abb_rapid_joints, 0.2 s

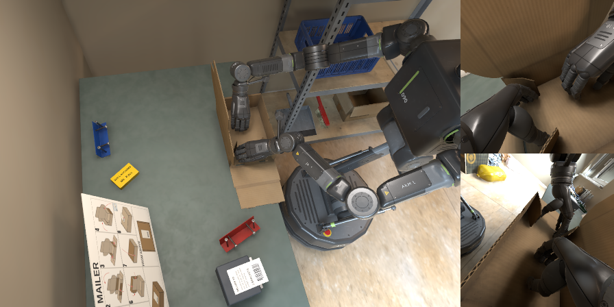R joints 52 20 -34 44 75 -83 -86, 556 -200 817, 0 0 -100, 2 100 0, 39, tips 16 21 124, 21 76 125, 4 74 125, -13 75 122, -28 77 109. L joints 59 12 -82 75 28 -54 84, 543 -66 824, -1 -34 -94, -100 -3 2, 82, tips 14 0 126, 21 -96 126, 4 -97 125, -12 -101 121, -28 -98 105. Torso joints 342. Base. Camera 820 513 1960, -15 -44 -88, -98 15 9
T_ROB_R: MoveAbsJ [52.2,20.3,-33.6,44.1,74.9,-83.1,-85.9], vmax, fine, tool0;
T_ROB_R: g_MoveTo 39.2;
T_ROB_R: Set_thumb [15.5,20.8,123.9];
T_ROB_R: Set_index [21.4,76.1,125.1];
T_ROB_R: Set_middle [4.1,73.9,125.0];
T_ROB_R: Set_ring [-12.6,74.8,121.6];
T_ROB_R: Set_little [-27.7,76.6,109.4];
T_ROB_L: MoveAbsJ [58.5,11.7,-82.2,75.0,28.4,-53.9,83.6], vmax, fine, tool0;
T_ROB_L: g_MoveTo 81.5;
T_ROB_L: Set_thumb [14.3,-0.2,125.6];
T_ROB_L: Set_index [20.8,-96.2,126.3];
T_ROB_L: Set_middle [3.9,-97.2,125.3];
T_ROB_L: Set_ring [-11.9,-101.2,121.5];
T_ROB_L: Set_little [-27.7,-98.4,105.4];
Set_torso [342.4];
Set_base [0.0,0.0,0.0];

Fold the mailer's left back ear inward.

T_ROB_R: MoveAbsJ [51.8,20.0,-33.7,42.8,74.7,-82.4,-87.0], vmax, fine, tool0;
T_ROB_R: g_MoveTo 36.2;
T_ROB_R: Set_thumb [15.4,23.1,123.9];
T_ROB_R: Set_index [21.3,73.9,125.1];
T_ROB_R: Set_middle [4.2,74.0,125.0];
T_ROB_R: Set_ring [-12.6,74.8,121.5];
T_ROB_R: Set_little [-27.8,77.4,108.7];
T_ROB_L: MoveAbsJ [58.1,14.4,-82.0,78.2,28.5,-54.1,83.1], vmax, fine, tool0;
T_ROB_L: g_MoveTo 86.2;
T_ROB_L: Set_thumb [14.9,2.6,124.7];
T_ROB_L: Set_index [21.1,-97.8,125.4];
T_ROB_L: Set_middle [3.8,-98.9,125.3];
T_ROB_L: Set_ring [-12.0,-99.5,121.9];
T_ROB_L: Set_little [-28.3,-99.2,105.4];
Set_base [-0.1,0.1,0.0];
